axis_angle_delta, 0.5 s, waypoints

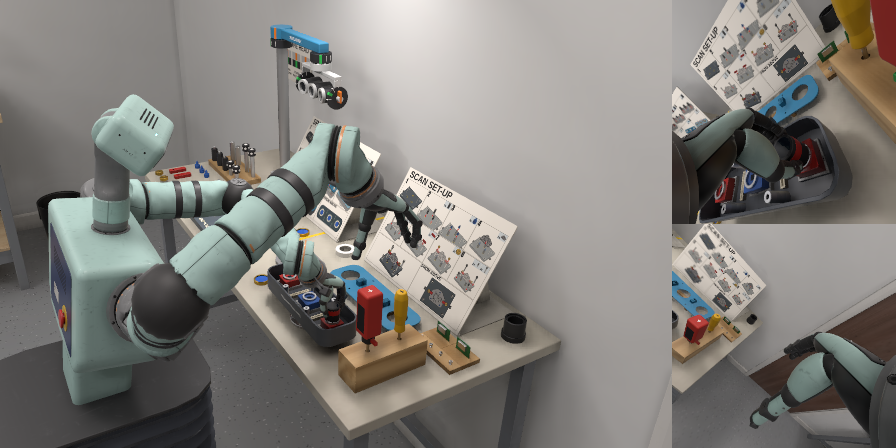R 391 -405 1263, 0 1 -100, 100 0 0, 81, tips 13 -10 103, 18 89 104, 3 90 105. L 501 -52 891, -1 -1 -100, -94 -34 1, 27, tips 13 -20 104, 17 -60 105, 3 -59 104. Base. Camera -110 -1119 1746, 45 77 -46, 87 -50 1

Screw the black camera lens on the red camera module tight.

right position: 0.0 0.0 0.0; thumb: 0.0 0.0 0.0; index: 0.0 0.0 0.0; middle: 0.0 0.0 0.0
left position: 0.0 -0.2 -0.1; rotation: 0.01 -0.01 -1.00 24.2; gripper: 1.2; thumb: 0.1 -1.9 -0.5; index: 0.0 1.4 -0.4; middle: 0.0 0.5 -0.1
base: 0.0 0.0 0.0
